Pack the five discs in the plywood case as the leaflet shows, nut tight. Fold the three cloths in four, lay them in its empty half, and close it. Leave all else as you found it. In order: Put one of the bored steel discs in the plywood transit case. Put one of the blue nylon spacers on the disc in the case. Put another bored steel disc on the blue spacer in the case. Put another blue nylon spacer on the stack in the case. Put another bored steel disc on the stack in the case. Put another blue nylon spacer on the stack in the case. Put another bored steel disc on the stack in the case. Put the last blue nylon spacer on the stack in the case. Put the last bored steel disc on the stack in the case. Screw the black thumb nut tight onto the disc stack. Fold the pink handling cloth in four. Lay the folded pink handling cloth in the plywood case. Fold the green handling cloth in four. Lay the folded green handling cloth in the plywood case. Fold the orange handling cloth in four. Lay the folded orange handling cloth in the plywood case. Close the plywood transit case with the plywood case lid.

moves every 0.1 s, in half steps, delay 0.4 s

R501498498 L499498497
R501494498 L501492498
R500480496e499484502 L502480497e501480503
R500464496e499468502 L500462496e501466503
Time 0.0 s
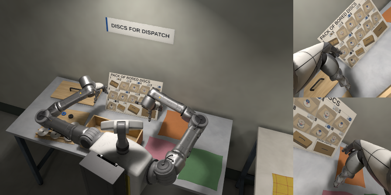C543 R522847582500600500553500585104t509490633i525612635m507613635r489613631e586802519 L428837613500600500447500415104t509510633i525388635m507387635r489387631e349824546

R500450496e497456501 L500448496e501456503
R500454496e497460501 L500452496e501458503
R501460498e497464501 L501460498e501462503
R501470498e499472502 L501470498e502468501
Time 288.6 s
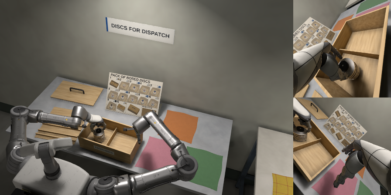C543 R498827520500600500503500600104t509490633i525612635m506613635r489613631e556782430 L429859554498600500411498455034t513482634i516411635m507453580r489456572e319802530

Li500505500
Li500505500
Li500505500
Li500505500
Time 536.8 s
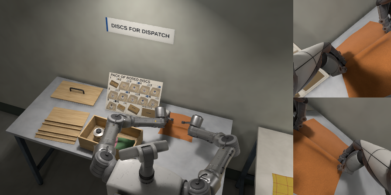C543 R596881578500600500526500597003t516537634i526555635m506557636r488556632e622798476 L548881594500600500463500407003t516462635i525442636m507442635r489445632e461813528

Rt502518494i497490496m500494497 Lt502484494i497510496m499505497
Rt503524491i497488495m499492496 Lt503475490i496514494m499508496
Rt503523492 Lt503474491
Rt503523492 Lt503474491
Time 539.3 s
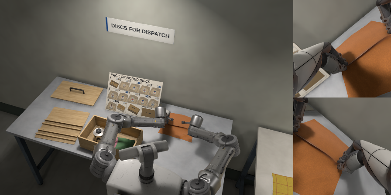C543 R596881578500600500526500597000t516538635i524552635m506554635r488551632e622798476 L548881594500600500463500407000t517458635i528447635m506447636r489448632e461813528

R499454495t503523492 L499454495t502482493
R499454495t503523492 L499454495498502499500t501484493i494511495
R499456495t503523492e501470503 L499456495t501484493
R497456494t503523492 L497456494t501484493
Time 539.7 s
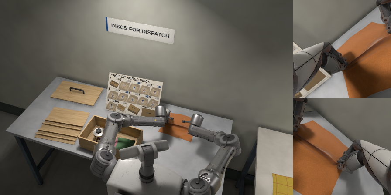C543 R596877579500600500526500597000t516538635i524552635m506554635r488551632e624795476 L548877594500600500463500407000t518451633i528448635m506450634r489448632e459810529

R498454492t503523492 L498456492t499505501i497499500m500495501r500496500e497470505
R495456488t503523492 L497456489e499472506
R496456486t503523492 L495456488t500495498i497505498m500499499
R496456486t503523492 L496456486t501490497i497508497m500502499
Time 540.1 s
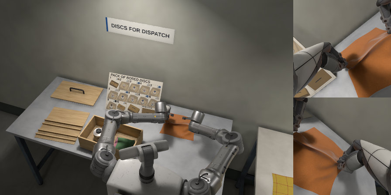C543 R596868578500600500526500597000t516538635i524552635m506554635r488551632e626788475 L548868593500600500462500407000t518451633i528447636m506450634r489448632e457805530

R496456486t503523492 L497456489t500497499i499504498m501500500
R496456486t503523492 L495456488t500499499i499503498
R496458486t503523491i497489495 L496458486t500500499i499503499m500499500
R495456485t503523491e503472495 L495456488t500499499i499503499
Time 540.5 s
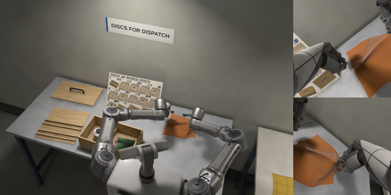C543 R595859576500600500526500597000t516538635i524552635m506554636r488551632e628782473 L547859591501600500462500407000t518453634i526444636m506447634r489444632e454800531

R496456486t503523492e503472495 L495456488
R496458486t503523492e498472499 L495458488
R496460486t502522492 L498460487
R495466488t502522492 L497466489
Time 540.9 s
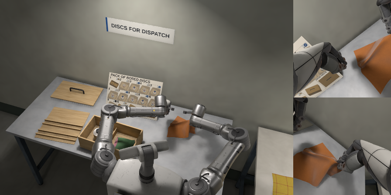C543 R595850573500600500526500597000t516538635i524552635m506554636r488551632e631776471 L547850589501600500462500407000t518454633i525443636m507446634r489444632e452795532

R497472494t502522492 L498470492
R499484495t502522492 L497484494
Rt502522492
R499496497t502522492 Li500502499
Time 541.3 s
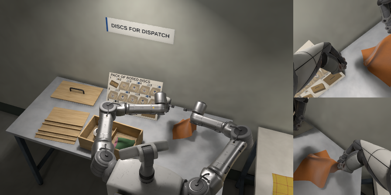C543 R594841571500600500526500597000t517539635i524554636m506554636r488551632e632770469 L546841587501600500462500407000t518454633i525444636m506446634r489444632e451791532

Rt502522492
Rt502522492
Rt502522492
Rt502522492
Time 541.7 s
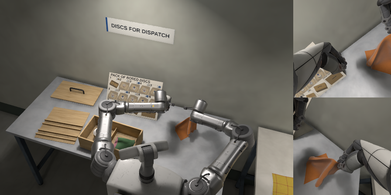C543 R594839570500600500526500597000t517539635i524554636m506554636r488551632e632769469 L546839586500600499462500407000t518454633i525444636m506446634r489444632e451790532

Rt502522492
Rt502522492 Lt500499499
Rt502522492
Rt502522492
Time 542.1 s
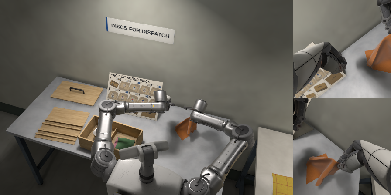C543 R594839570500600500526500597000t517539635i524554636m506554636r488551632e632769469 L546839586500600499462500407000t518454633i526444636m506446634r489444632e451789532

Rt502522492 Lt500499500
Rt503525490i497485494m500491496
R505502496t504531486i496481491m500490495 L505500496t499506501i501495501m500493501r500494500
R511506493t504532486m500490495 L510502494t497519502i502484502m500485502r500485501
R520510489t504532486m499491495 L518504489t496527501i501475501m500475501r500480500
R529514486t504531486 L521506487502502501500i500483500m500481500r500480499e527500502
R531518486t504531486m498490495 L525506484i498488498m500487499
R531520486t504531486 L528506484i498496499
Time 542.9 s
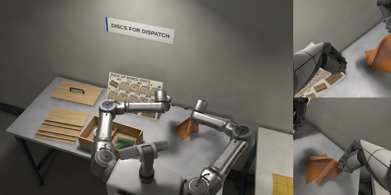C543 R595839570500600500526500597000t517541634i525554636m507553635r488551632e633770468 L547839586500600499462500407006t517461634i527438637m506439635r489438632e452790532

R531522486t504531486 L528510484500502500500t500501500r500498500
R530524485t504531486 L527510485
R529524486t504531486 L525512484500502500500t500499500
R527524485t504531486 L525512484
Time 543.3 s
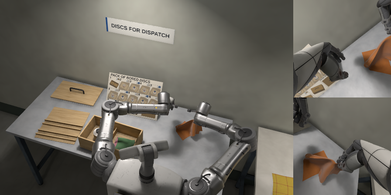C543 R601843567500600500526500597000t517541634i526553635m505553635r488551632e636772465 L552841583500600500461500408047t513481634i526418636m506419635r489418631e456790532

R526526487t504531486 L525514484500502500500
R523528488t504531486 L524516486
R522530490t504531486e505518496 L523518488
R522532490t504531486e506518494 L520518489501502498500
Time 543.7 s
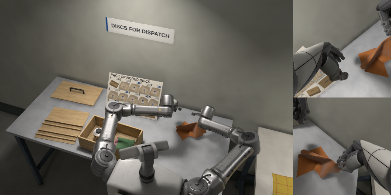C543 R608849565500600500526500597000t517542634i526553635m505553635r488551632e640775461 L558844581500600500460499408047t513481634i525418636m506418635r489418631e461792532

R522532490t504531486e506520494 L521518487
R520532489t504531486e506520494 L521518487
R518530489t504531486 L520518489
R517528491t504531486 L518518489
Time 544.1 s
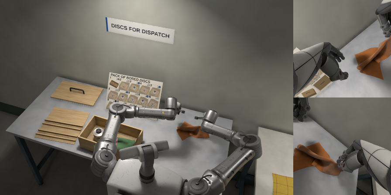C543 R613855563500600500526500597000t517542634i526553635m505553635r488551632e642779459 L564848579500600500459500409047t513481634i525418636m506418635r489418631e466795531

R514522492t504531486 L514514492
R507514495t504531486 L509508492500502500500
R502506497t504531486 L503502495
R499500497t504531486
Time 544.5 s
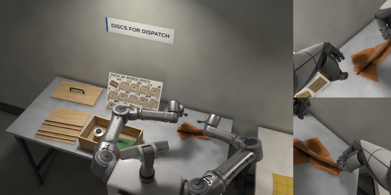C543 R618862561500600500526500597000t517542634i526553635m505553635r488551632e643782457 L568852577500600500459500409047t513481634i525418636m506418635r489418631e470798530

Rt504531486
Rt504531486
Rt504531486
Rt504531486
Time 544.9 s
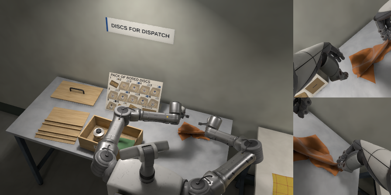C543 R619865561500600500526500597000t517542634i526553635m505553635r488551632e644784457 L570853576500600500458500409047t513481634i525418636m506418635r489418631e472799530

Rt504531486 L496498500
R496498500t504531486
Rt504531486
Rt504531486 L497498498
Rt504531486
Rt504531485
Rt504531485
